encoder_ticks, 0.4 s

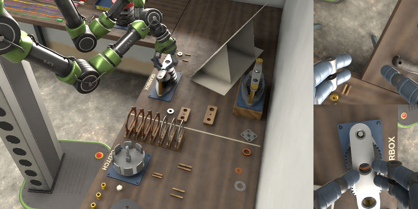R joints -44 31 86 -31 -95 -131, 532 141 955, -6 1 -100, -97 25 6, 16, tips 0 -17 142, 12 16 145, -12 17 145. L joints 31 7 125 -37 -108 -135, 388 477 976, 0 -1 -100, -9 100 -1, 39, tips 0 29 145, 12 -27 147, -12 -27 147. Torso joints 624. Base. Camera 609 -948 1863, -7 69 -72, 100 9 -1
1552,2397,3029,1700,967,558,16,0,-17,142,12,16,145,-12,17,145,2397,2129,3472,1623,817,507,39,0,29,145,12,-27,147,-12,-27,147,624,0,0,2048

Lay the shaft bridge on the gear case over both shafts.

1552,2389,3018,1701,984,569,2,0,13,125,12,-10,132,-12,-9,133,2397,2129,3472,1623,817,507,39,0,29,145,12,-27,147,-12,-27,147,624,0,0,2048
